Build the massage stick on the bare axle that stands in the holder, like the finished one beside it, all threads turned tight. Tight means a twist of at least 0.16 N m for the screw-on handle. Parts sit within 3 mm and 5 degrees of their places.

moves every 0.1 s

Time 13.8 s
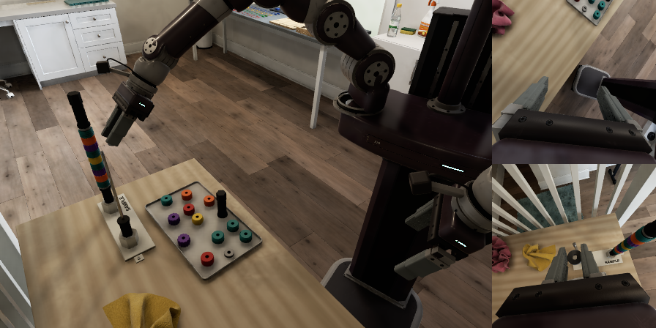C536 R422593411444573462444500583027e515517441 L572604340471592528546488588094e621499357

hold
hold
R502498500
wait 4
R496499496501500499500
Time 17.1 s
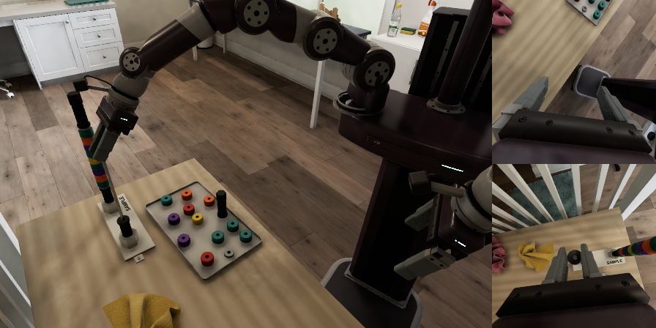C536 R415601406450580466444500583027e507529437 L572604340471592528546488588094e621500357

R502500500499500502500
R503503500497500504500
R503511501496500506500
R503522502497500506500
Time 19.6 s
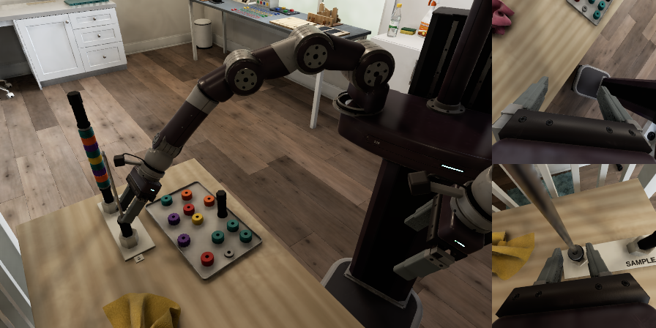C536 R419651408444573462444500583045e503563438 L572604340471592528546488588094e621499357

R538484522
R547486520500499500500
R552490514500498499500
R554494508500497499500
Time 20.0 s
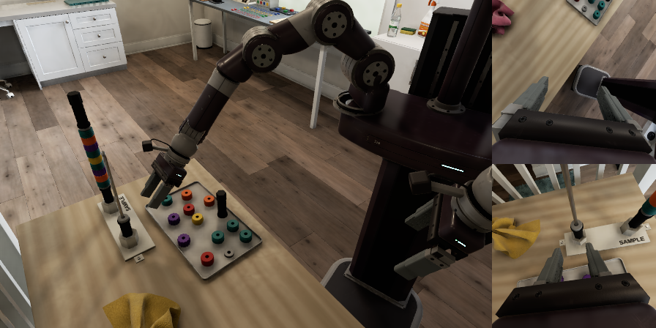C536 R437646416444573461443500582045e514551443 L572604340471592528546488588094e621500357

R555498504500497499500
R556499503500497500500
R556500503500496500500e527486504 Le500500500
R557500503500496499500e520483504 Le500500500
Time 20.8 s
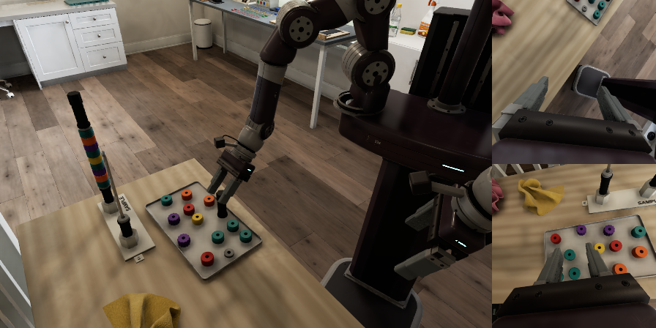C536 R483647419447573456436500577045e532539446 L572604340471592528546488588094e621500357

R526539501500498499500
R513541501
R505533501
R503521501
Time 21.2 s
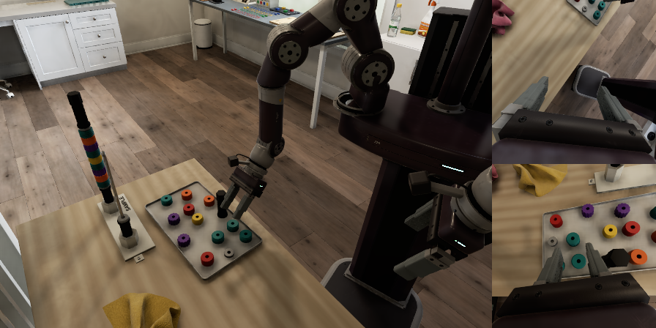C536 R489662420449573455434500575045e527553446 L572604340471592528546488588094e621500357

R502510501
R501503501
R501501500
hold
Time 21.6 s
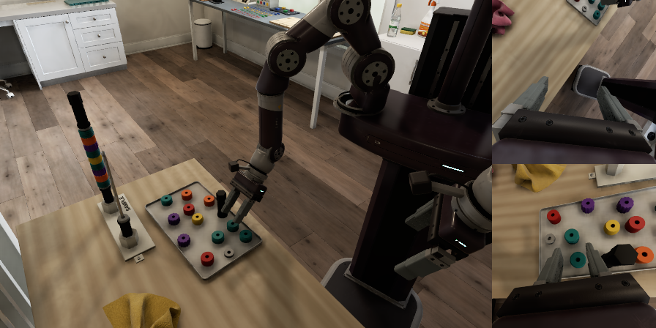C536 R489667420449573455434500576045e527557446 L572604340471592528546488588094e621500357

R501499500
hold
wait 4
R500499501
hold
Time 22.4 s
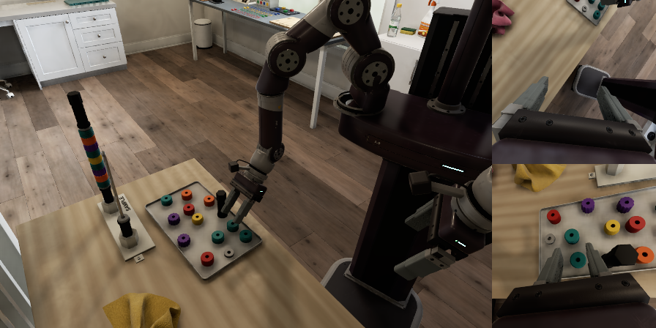C536 R489667420449573455434500576045e527557446 L572604340471592528546488588094e621500357

hold
hold
R501507501
R501514502
R501519502
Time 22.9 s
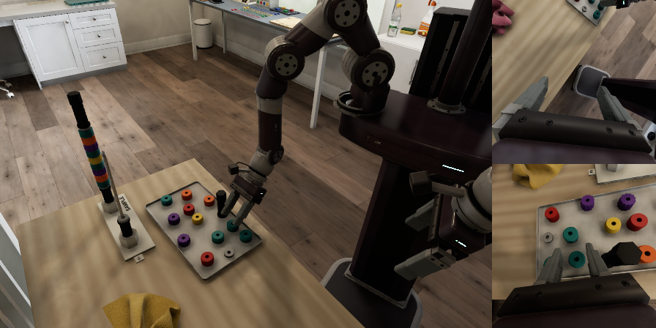C536 R489671420449573455434500575045e526560447 L572604340471592528546488588094e621500357

R501520502
R502515501
R502508500
hold
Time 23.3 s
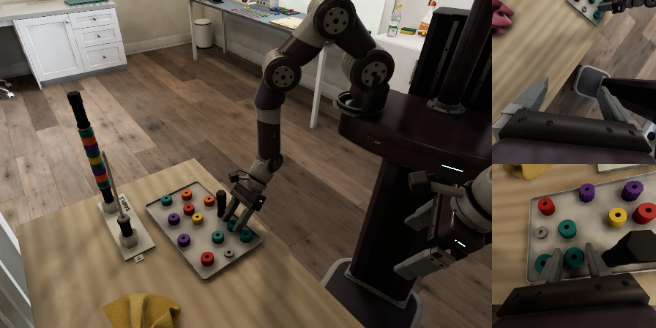C536 R489678421449573455434500576045e525567447 L572604340471592528546488588094e621500357

hold
hold
R501499501500501500460
R501499501500501500460
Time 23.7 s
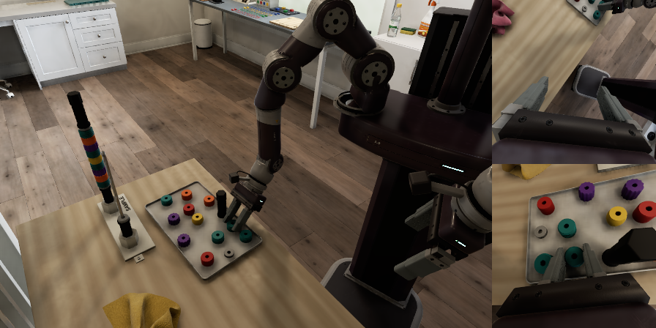C536 R489678421448573456435500576034e525567447 L572604340471592528546488588094e621500357

R501499500500500501465
hold
R501499500500500500500
hold
hold
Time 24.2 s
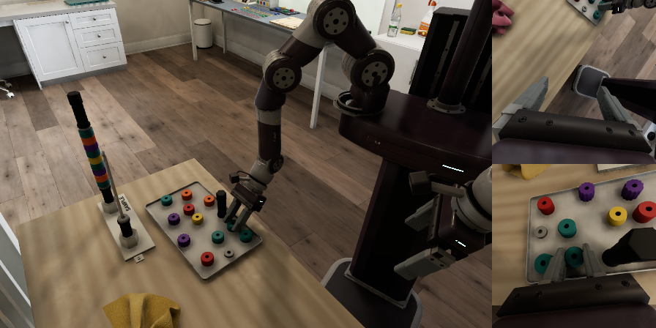C536 R489678421448573456435500576034e525567447 L572604340471592528546488588094e621500357

R501490500
R501479500
R500465500
R499454500
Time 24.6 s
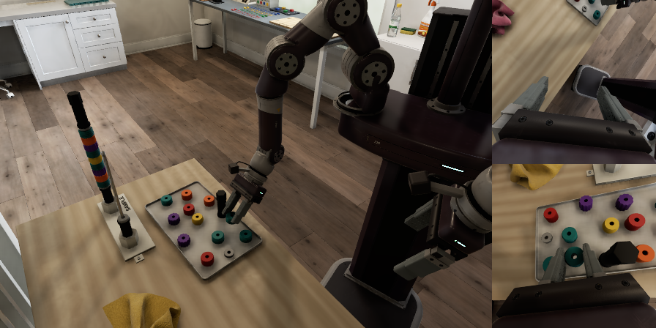C536 R489667421448573456435500576034e527559447 L572604340471592528546488588094e621500357

R494448499
R486447498500500500500
R476451497500501500500
R468454496499502500500
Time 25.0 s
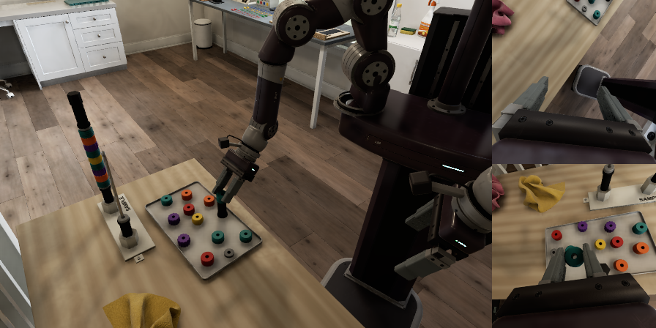C536 R482645420447573457436500577034e530539446 L572604340471592528546488588094e621500357

R464458496499502500500
R462459496500502500500
R462459497500502500500
R463459497500502501500
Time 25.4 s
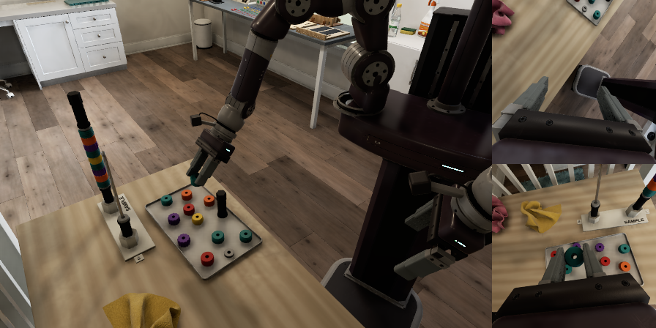C536 R465627418446573458439500579034e530526445 L572604340471592528546488588094e621500357

R462459496500502501500
R462459496500503500500
R462459496500503500500
R463459496500502501500
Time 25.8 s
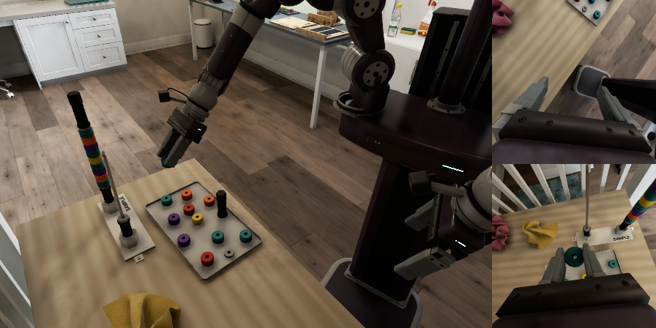C536 R449611416445574460441500581034e526517444 L572604340471592528546488588094e621500357

R461458496499502501500
R460460495499502501500
R460468493500502501500
R461476492
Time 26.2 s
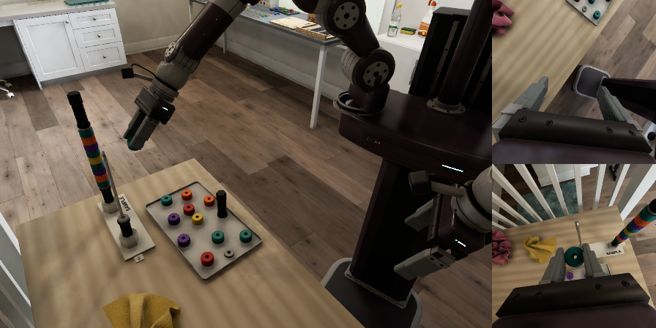C536 R432596414444574462443500582034e520512442 L572604340471592528546488588094e621500357

R470484494
R481490496
R491494497
R497496498
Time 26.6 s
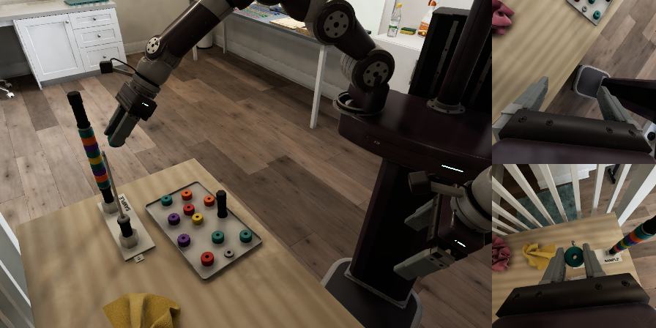C536 R424594412444573462444500583034e515516441 L572604340471592528546488588094e621500357

hold
R501498500
hold
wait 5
R495499496500500499500
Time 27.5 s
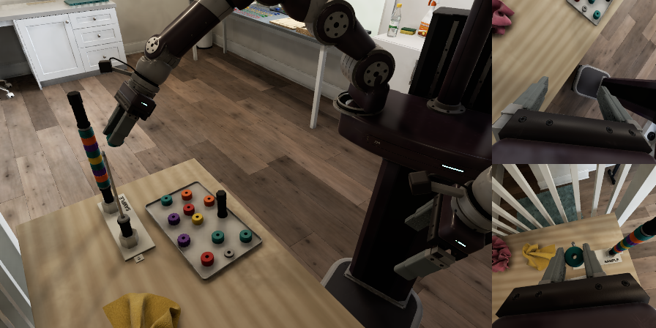C536 R423593412444573462444500583034e515516441 L572604340471592528546488588094e621500357

R489499491501500499500
R486500488501500498500
R487500488502500498500
R491500493502500498500
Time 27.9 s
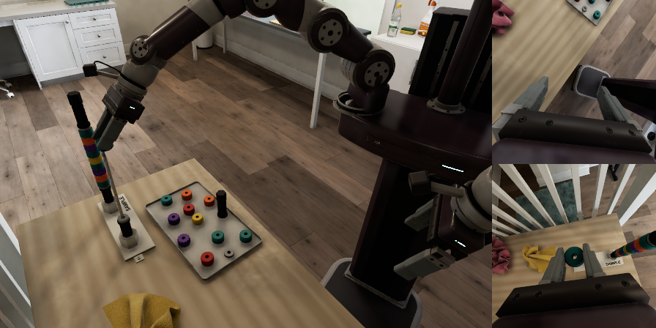C536 R417594407446576463444500583034e511522438 L572604340471592528546488588094e621500357

R497500497501500498500
R500501499501500498500
R501502500
R502503500501500500500
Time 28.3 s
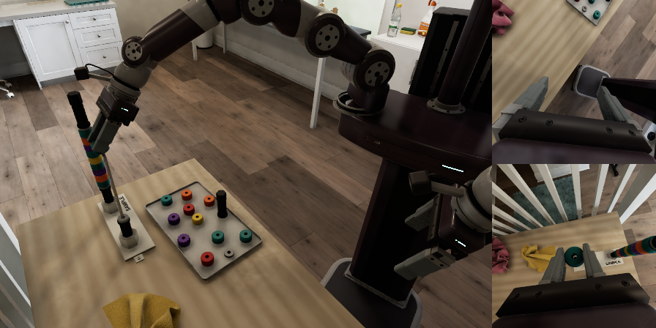C536 R416595406448578465444500583034e509525437 L572604340471592528546488588094e621500357

R502503500
R501504500
R500505500
R500506500
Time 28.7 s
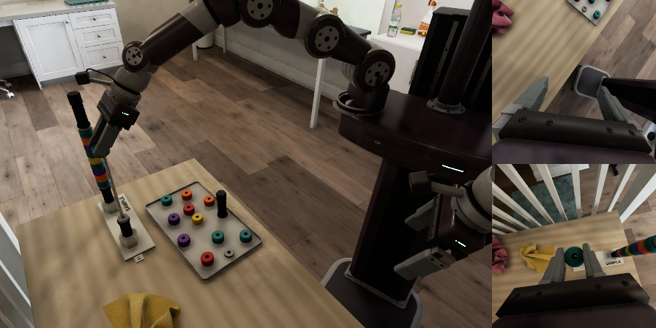C536 R416597406448578465444500583034e509526437 L572604340471592528546488588094e621500357

R501506500
R502504500
hold
hold
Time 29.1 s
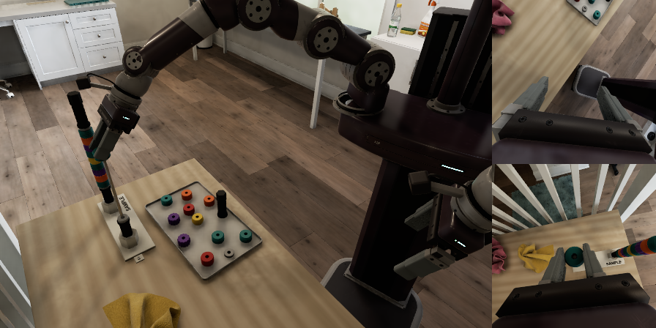C536 R416599406448578465444500583034e508527437 L572604340471592528546488588094e621500357

hold
hold
R503502500497500503500
R503508501496500505500
R503519502497500504500
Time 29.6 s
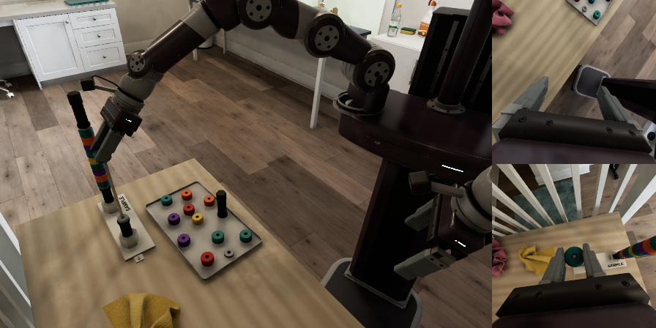C536 R416601406445575463444500583034e508527438 L572604340471592528546488588094e621500357

R503529502498500503500
R503537501
R502538501
R502539500
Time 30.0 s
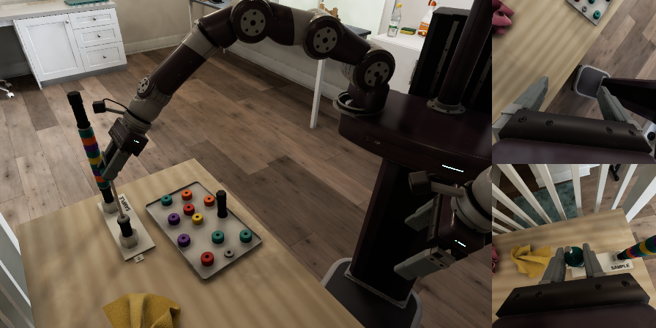C536 R416616407444573461444500583034e505535438 L572604340471592528546488588094e621500357

R502539500
R502538501
R502538501
R503539500
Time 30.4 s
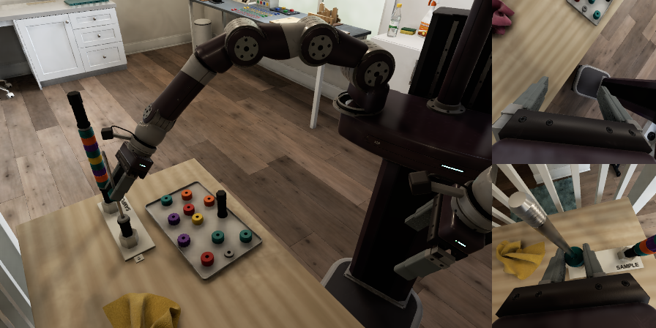C536 R416634407444573461443500583034e502549437 L572604340471592528546488588094e621500357

R503538500
R503530500
R503522500
R503512500
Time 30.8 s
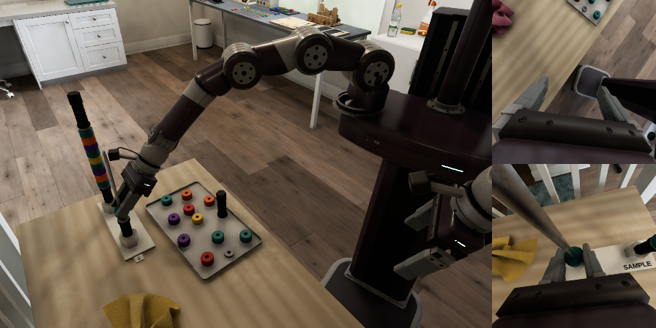C536 R416648407443573461444500583034e501561437 L572604340471592528546488588094e621500357

R503506500500500500510
hold
R502499500
hold
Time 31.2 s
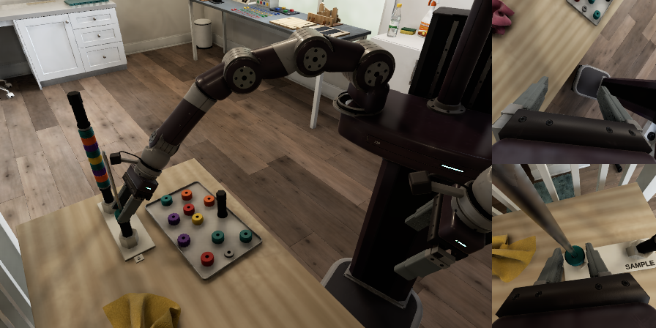C536 R416650407443573461444500583044e501563437 L572604340471592528546488588094e621500357

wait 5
R502498500
hold
hold
hold
R509499505
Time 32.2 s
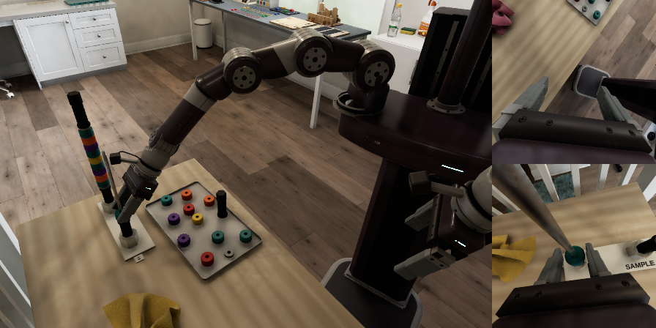C536 R416650407444573461444500583044e501563437 L572604340471592528546488588094e621500357

R517501511
R527502518
R536503524
R541503528500502500500
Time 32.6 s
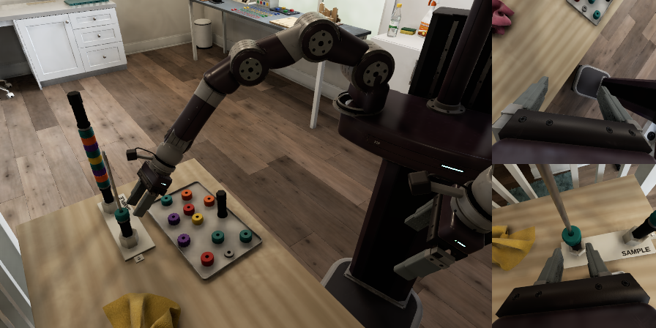C536 R426651414443573461444500583044e506559441 L572604340471592528546488588094e621500357

R542502531500503500500
R542501532501504499500
R542500533500506499500
R541499534500506500500e522487516 Le499500500
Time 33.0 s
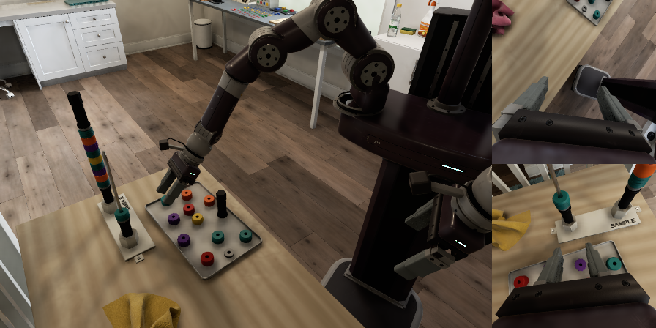C536 R444652428441573465449500586044e518553448 L572604340471592528546488588094e621500357

R541499534500506500500
R541500534500506499500
R540503533500506499500
R535514529501505500500e511504516
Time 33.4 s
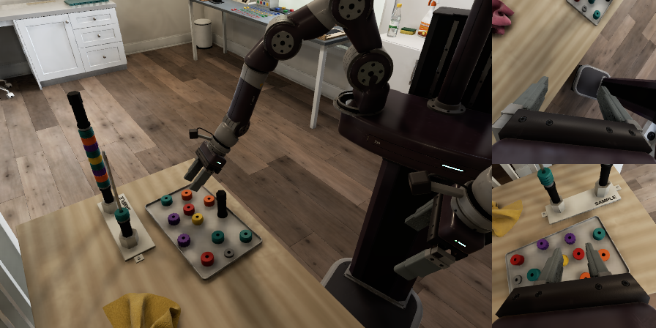C536 R461653442438573471457500590044e527549456 L572604340471592528546488588094e621500357

R528526523501504500500e502515514
R517530513e499524510 Le501501501
R508527505
R503518502
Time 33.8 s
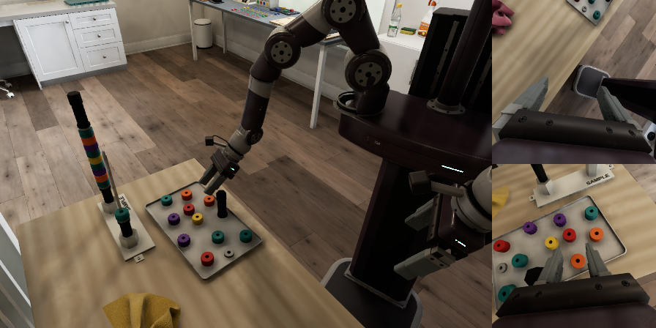C536 R468665449437573473460500592044e527558460 L572604340471592528546488588094e621500357

R502508500
R502502500
hold
hold
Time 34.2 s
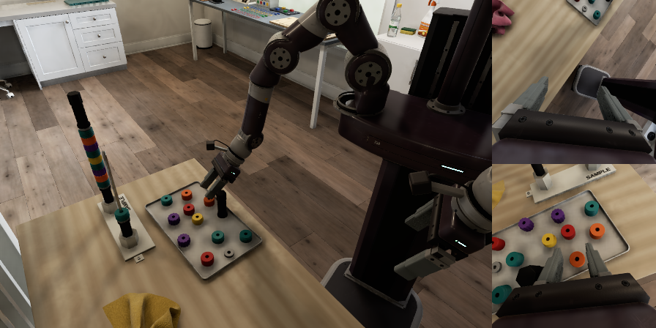C536 R468667449437573473460500592044e527560460 L572604340471592528546488588094e621500357

hold
hold
hold
R501505500
R501513501
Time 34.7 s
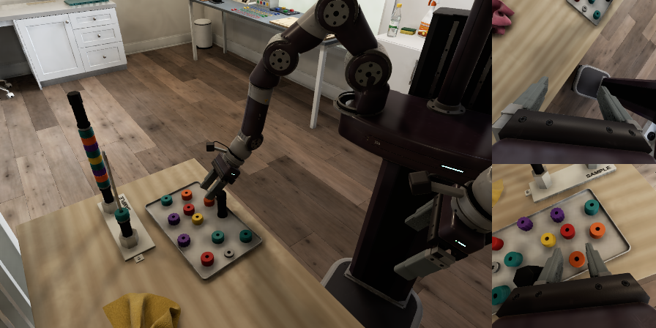C536 R468669449437573473460500592044e526561460 L572604340471592528546488588094e621500357

R502518501499501500500
R502519501
R501514500
R501507500
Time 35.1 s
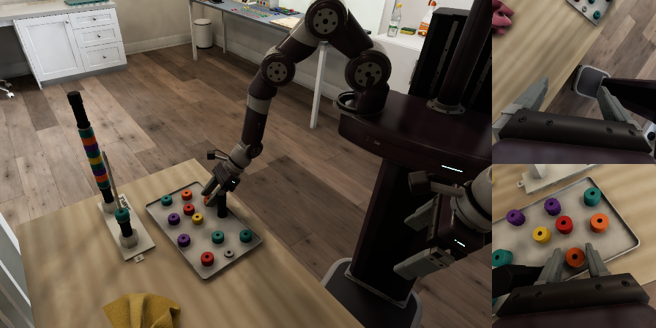C536 R468677449437573473461501592044e525569460 L572604340471592528546488588094e621500357

R501502500
hold
hold
R501498501500500500460
R501498500500500500460
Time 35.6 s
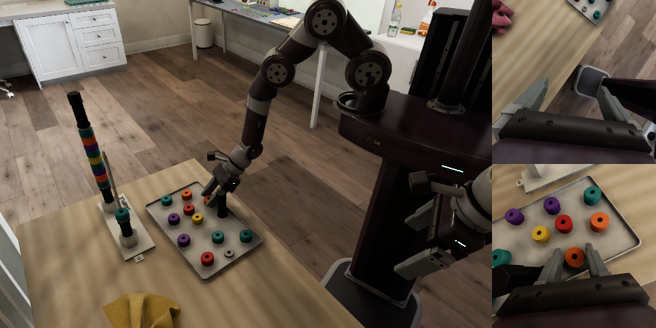C536 R468677449437573473461500592036e525569460 L572604340471592528546488588094e621500357

R502499500500500500464
R502499500
hold
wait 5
R500499500
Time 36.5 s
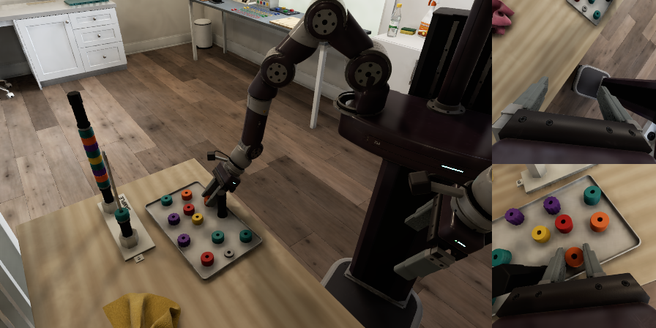C536 R468677449437573473461501592035e525569460 L572604340471592528546488588094e621500357

hold
hold
hold
R502491500
R501481500
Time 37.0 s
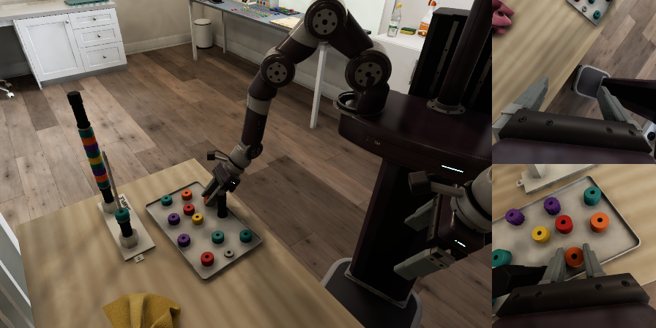C536 R468676449437573473461501592035e525568460 L572604340471592528546488588094e621500357

R499467499
R497457497500499500500
R490453491500498500500
R483453485500497500500
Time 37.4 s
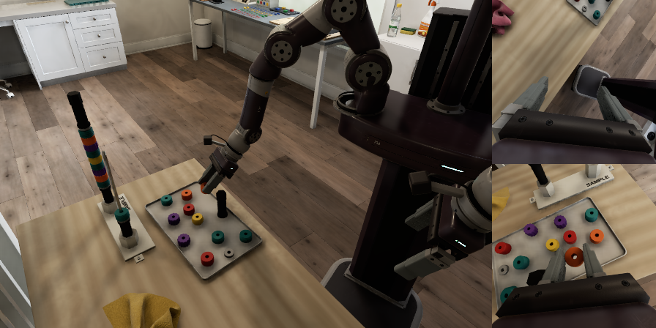C536 R466660447438573473460500592035e527553458 L572604340471592528546488588094e621500357

R479454482500496500500
R477454481500496500500
R477455481499496500500
R477455480499496500500
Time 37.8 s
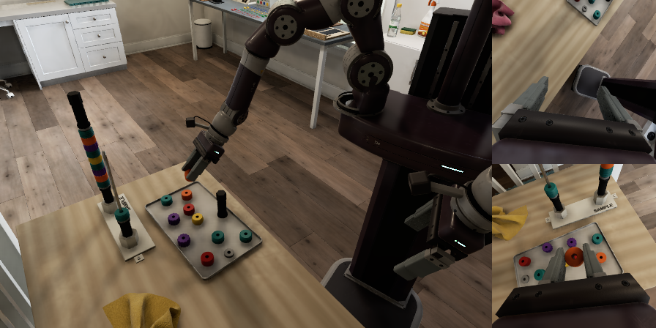C536 R457640439439574470456500590035e527538454 L572604340471592528546488588094e621500357

R477455480500496501500
R477455480500496501500
R478455480499496500500
R478455481499496500500
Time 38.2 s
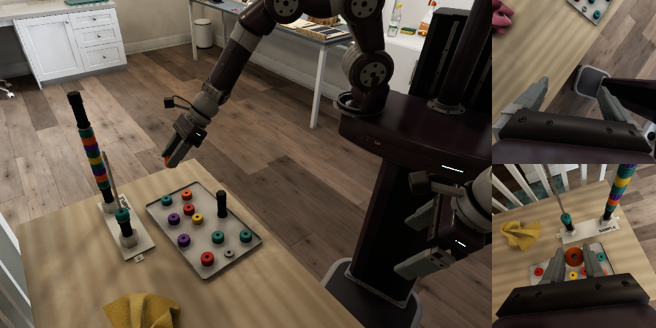C536 R447621430441573466451500587035e524526449 L572604340471592528546488588094e621500357

R477456481500496500500
R477456480500496500500
R476457479500496501500
R474459478499497501500
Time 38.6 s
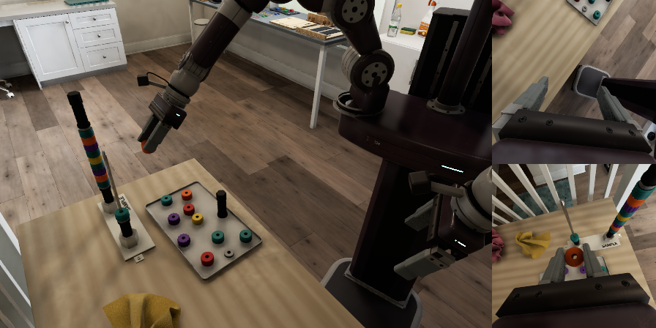C536 R437603422443574463446500584035e521515446 L572604340471592528546488588094e621500357

R473468478499498501500
R474478479
R480486484500499501500
R488492490
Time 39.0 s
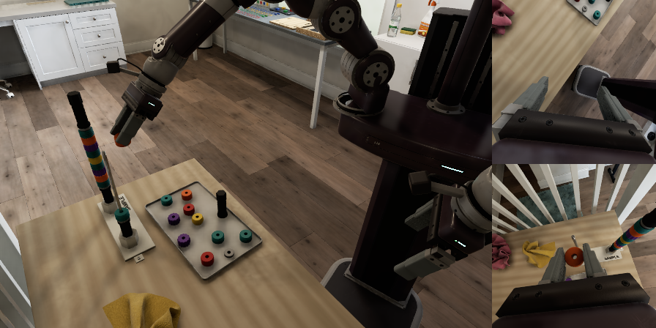C536 R426594413444573462444500583035e517515442 L572604340471592528546488588094e621500357

R494495496
R498497498
hold
hold
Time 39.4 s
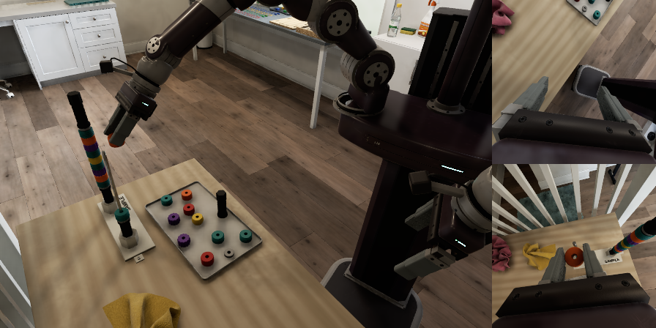C536 R424593412444573462444500583035e516516441 L572604340471592528546488588094e621500357

hold
hold
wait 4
R495499496501500499500
R489499492
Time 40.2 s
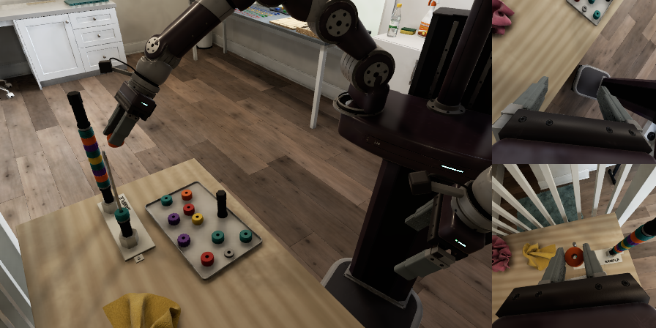C536 R423593411444574462444500583035e515517441 L572604340471592528546488588094e621500357

R486500490501500498500
R486500490501500498500
R491501493502500498500
R496501497502500498500
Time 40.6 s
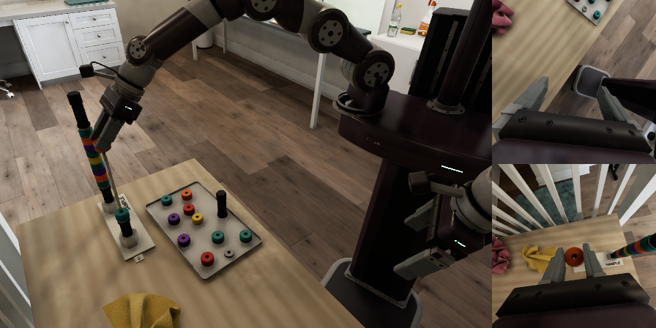C536 R417594407447576464443500582035e511523438 L572604340471592528546488588094e621500357

R500501499501500498500
R502502500501500499500
R502503500
R501503500
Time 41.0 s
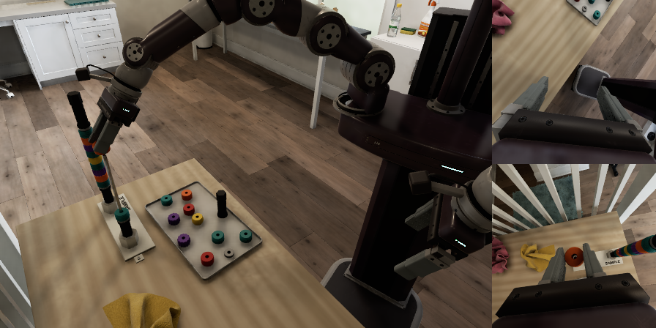C536 R416595407448578465444500583035e510525437 L572604340471592528546488588094e621500357

R501504500
R501505500500500500500
R501506500
R501506500
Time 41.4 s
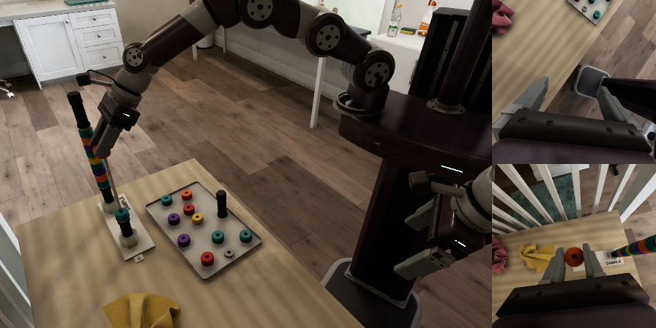C536 R416598406448578465444500583035e509527437 L572604340471592528546488588094e621500357

R501503500
hold
hold
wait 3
R503499500
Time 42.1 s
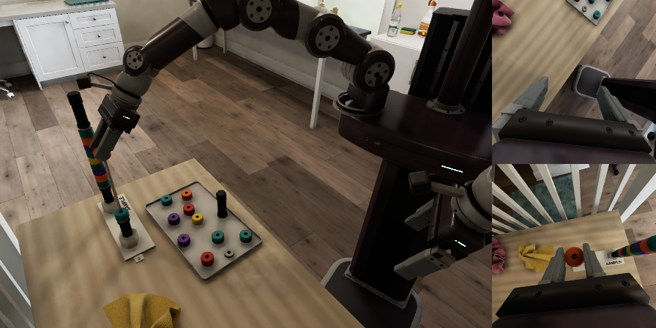C536 R416599406448578465444500583035e509527437 L572604340471592528546488588094e621500357

hold
hold
R502498500
hold
R502500500498500502500
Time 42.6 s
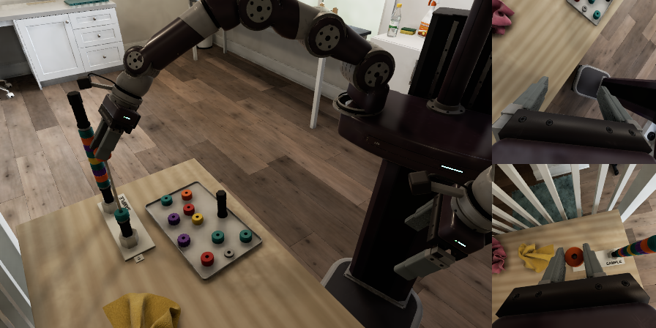C536 R416599406448578465444500583035e509527437 L572604340471592528546488588094e621500357

R503504501496500504500
R504514502497500505500
R504527502498500504500
R503536501
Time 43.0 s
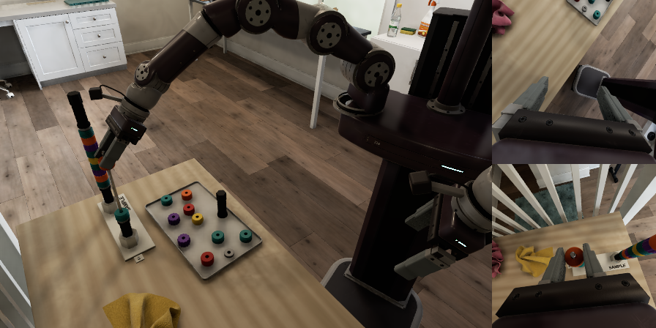C536 R416606407444573462444500583035e508529438 L572604340471592528546488588094e621500357

R502540501
R502541501
R502541500
R503541500
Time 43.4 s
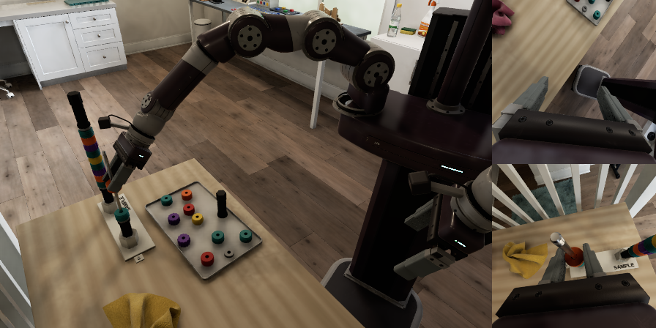C536 R416626407444573461443500582035e504541438 L572604340471592528546488588094e621500357

R503542500
R503538500
R503530500
R504520500
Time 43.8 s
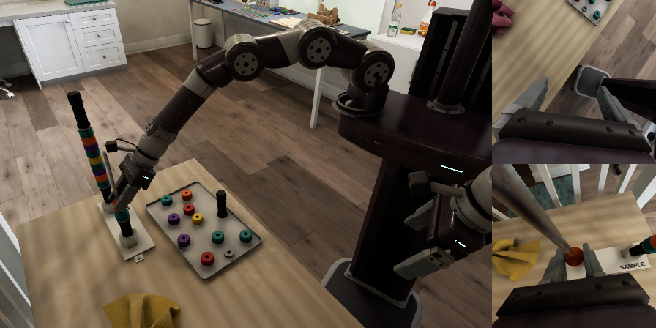C536 R416642407443573462444500583035e502555437 L572604340471592528546488588094e621500357

R504511500
R504504500500500500510
R504501500
hold
